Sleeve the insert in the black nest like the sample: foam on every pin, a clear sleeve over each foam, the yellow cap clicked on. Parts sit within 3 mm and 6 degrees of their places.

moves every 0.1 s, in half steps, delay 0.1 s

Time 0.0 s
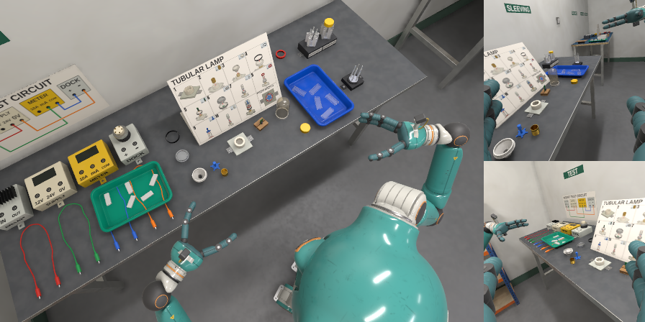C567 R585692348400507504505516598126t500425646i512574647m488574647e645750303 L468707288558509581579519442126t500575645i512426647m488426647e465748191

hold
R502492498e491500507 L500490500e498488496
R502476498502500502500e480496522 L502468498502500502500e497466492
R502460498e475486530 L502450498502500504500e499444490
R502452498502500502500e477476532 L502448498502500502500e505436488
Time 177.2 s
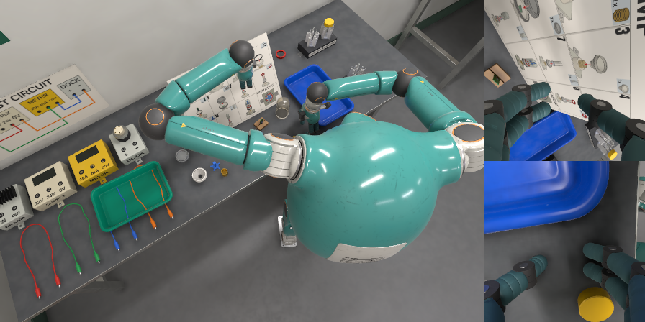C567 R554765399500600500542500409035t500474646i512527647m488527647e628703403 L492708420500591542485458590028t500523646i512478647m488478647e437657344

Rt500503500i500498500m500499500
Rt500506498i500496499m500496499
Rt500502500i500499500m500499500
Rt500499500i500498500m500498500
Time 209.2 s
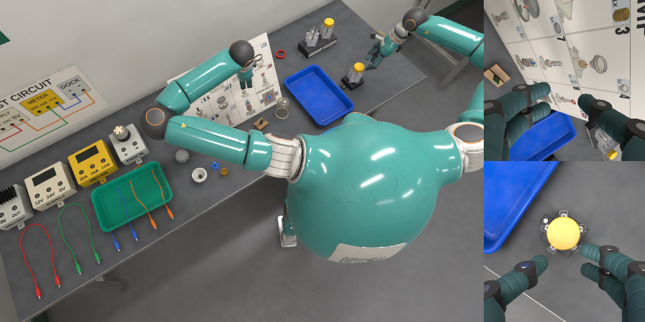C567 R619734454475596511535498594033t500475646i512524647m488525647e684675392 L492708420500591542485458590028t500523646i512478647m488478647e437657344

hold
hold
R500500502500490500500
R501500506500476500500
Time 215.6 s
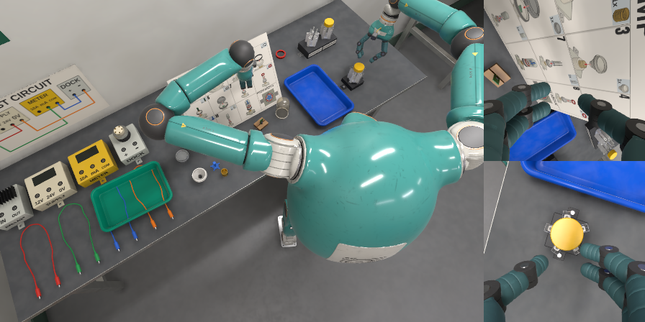C567 R618734462482596480422499563033t500475646i512524647m488525647e656665406 L492708420500591542485458590028t500523646i512478647m488478647e437657344

hold
R495508508t500505500i500495500m500496500
R488516515m500490500
R484522518t500505500i500495500m500495500
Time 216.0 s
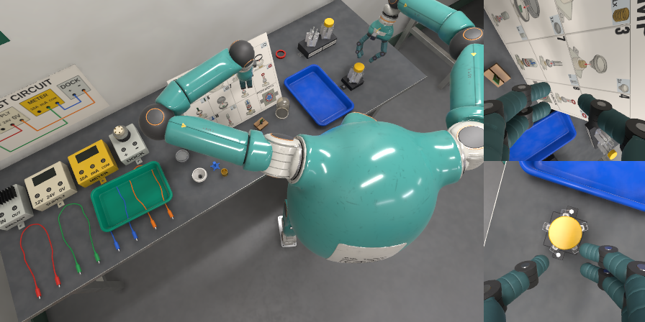C567 R617735463482596480422499562029t500477646i512522647m488523647e655666406 L492708420500591542485458590028t500523646i512478647m488478647e437657344

R486524521t500505500i500495500m500495500
R491528513t500505500i500495500m500496500
R495528506t500503499i500497499m500496499
R500526504t500502500i500497500m500497500
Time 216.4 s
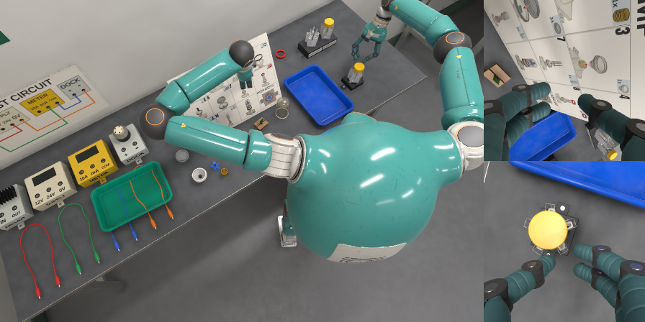C567 R614740466482596480422499562016t500483646i512516647m488516647e647671408 L492708420500591542485458590028t500523646i512478647m488478647e437657344

R500526502t500503499i500498499m500498499
R500524500t500501500i500499500m500499500
R500518500t500503499i500498499m500498499
R500510500t500500501i500500501m500500501
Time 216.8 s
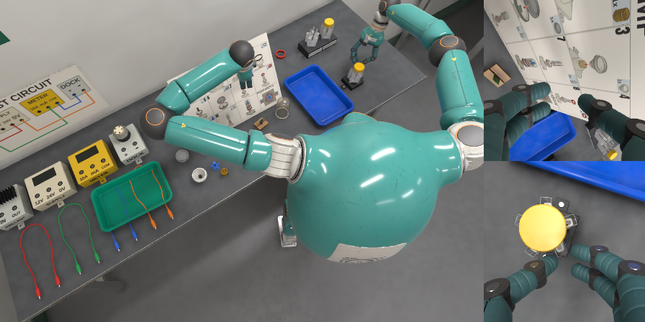C567 R614745467482596480422499562012t500485645i512515646m488514646e646675408 L492708420500591542485458590028t500523646i512478647m488478647e437657344

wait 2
Rt500499500
hold
R498500500
R496500500
R494500499
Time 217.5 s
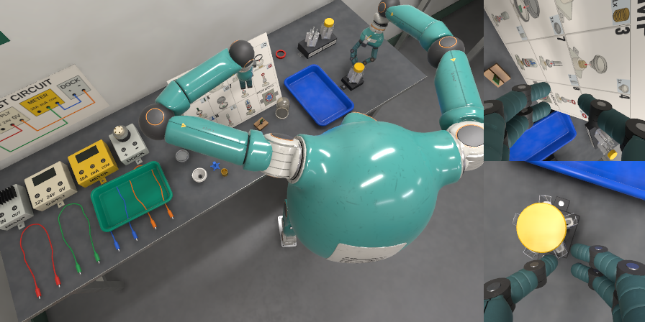C567 R614747467482596480422499562013t500484646i512515647m488514647e645675408 L492708420500591542485458590028t500523646i512478647m488478647e437657344

hold
hold
Rt500497500i500503500m500504500
R502496500t500490500i500510500m500510500
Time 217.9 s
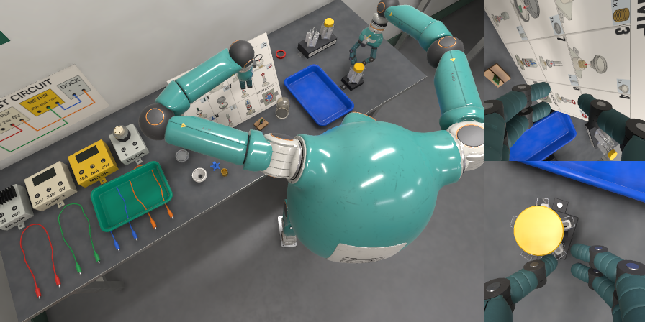C567 R614747467482596480422499562013t500484646i512515647m488514647e645675408 L492708420500591542485458590028t500523646i512478647m488478647e437657344

R502490500
R502480500
R502470500
R504464496
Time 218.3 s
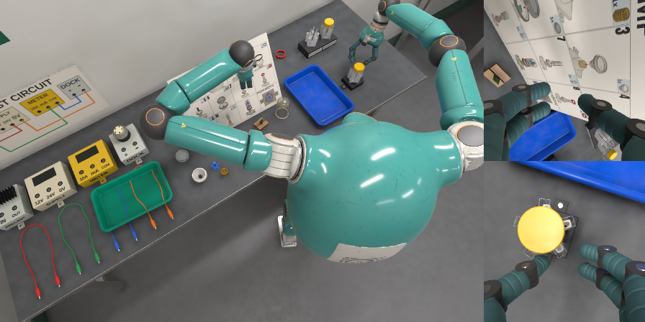C567 R614744467482596480422499562031t500475646i512523647m488523647e646674408 L492708420500591542485458590028t500523646i512478647m488478647e437657344

R507462491
R514462479
R521466474
R516480482
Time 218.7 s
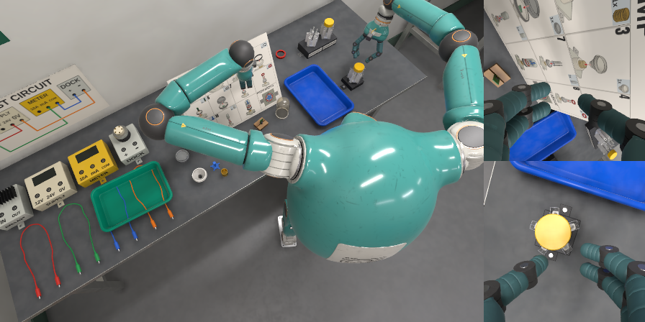C567 R615736464483596480422499562033t500474646i512525647m488524647e652668407 L492708420500591542485458590028t500523646i512478647m488478647e437657344

hold
hold
R500500500
hold
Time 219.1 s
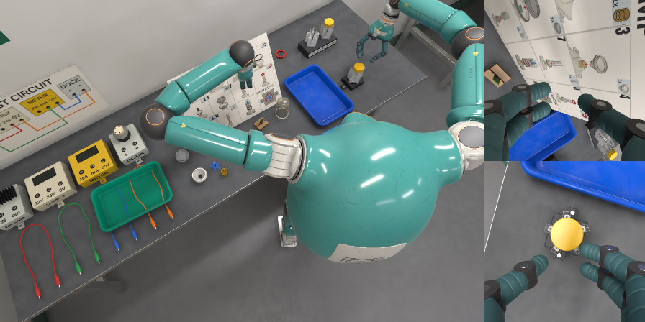C567 R618734462482596480422499562033t500474646i512525647m488524647e656665406 L492708420500591542485458590028t500523646i512478647m488478647e437657344

hold
R500494496504494500500
R501486492508488503500t500497500i500503500m500504500
R504478482516478506500t500492500i500509500m500509500
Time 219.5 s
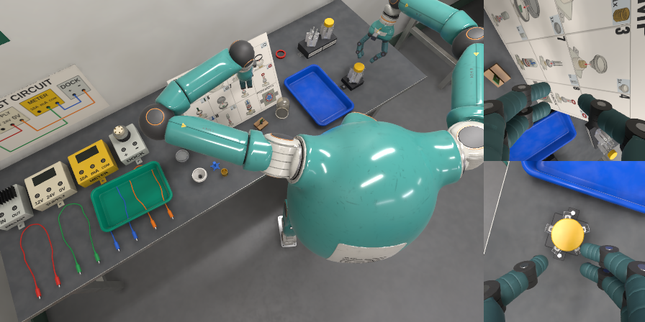C567 R618733462483597481421498561033t500474646i512525647m488524647e657664405 L492708420500591542485458590028t500523646i512478647m488478647e437657344

R507476473523468506500t500492500
R509476469529460507500
R507478467530456505500i500502499
R508478465532454503500
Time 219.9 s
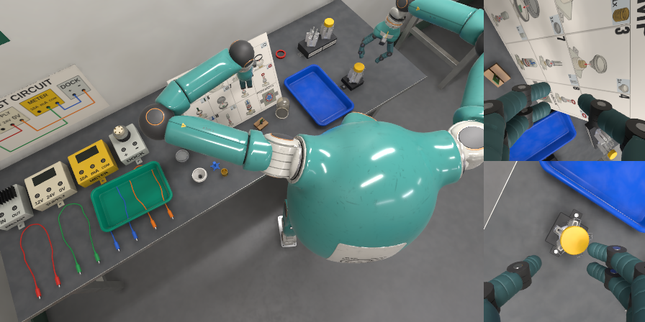C567 R619728457482598493409486540048t500467646i512532647m488532647e670658399 L492708420500591542485458590028t500523646i512478647m488478647e437657344

R508480463532454501500
R508484461532454499500
R508488461532454497500e549480457
R508494461533456495500e545482456
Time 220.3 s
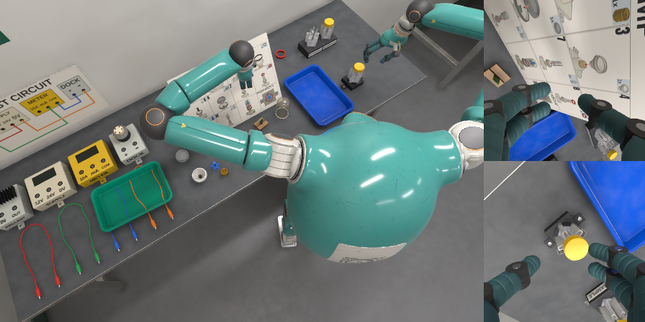C567 R621724449481598511402481502050t500466646i512533646m488533647e683653390 L492708420500591542485458590028t500523646i512478647m488478647e437657344

R510498459533456493500
R510498461531458491500
R508500463527464491500
R505500472521472492500
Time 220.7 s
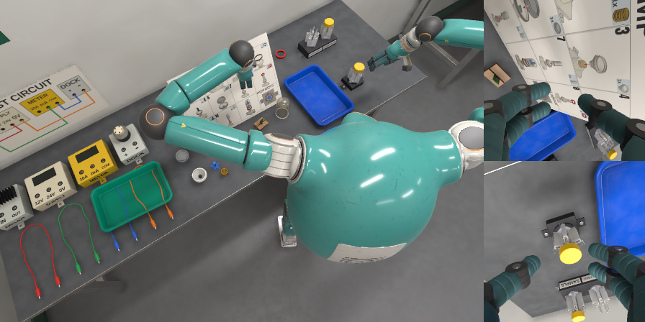C567 R622723441480593529407491465050t500466646i512533646m488533647e692650380 L492708420500591542485458590028t500523646i512478647m488478647e437657344

R504500484513482495500
R503500492506492499500
hold
R500500500
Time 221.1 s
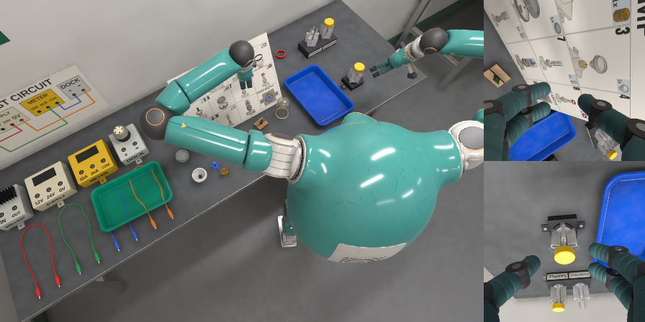C567 R623723437479591537413500451050t500466646i512533646m488533647e696650376 L492708420500591542485458590028t500523646i512478647m488478647e437657344

hold
hold
hold
hold
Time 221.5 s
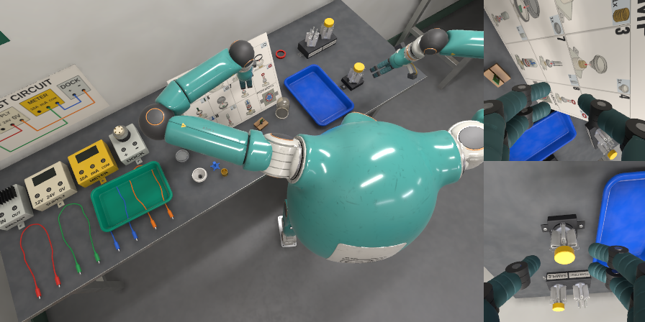C567 R623723437479591537413500451050t500466646i512533646m488533647e696650376 L492708420500591542485458590028t500523646i512478647m488478647e437657344

hold
hold
hold
hold
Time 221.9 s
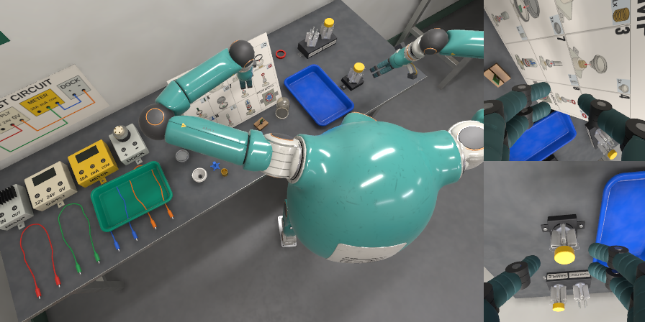C567 R623723437479591537413500451050t500466646i512533646m488533647e696650376 L492708420500591542485458590028t500523646i512478647m488478647e437657344

done
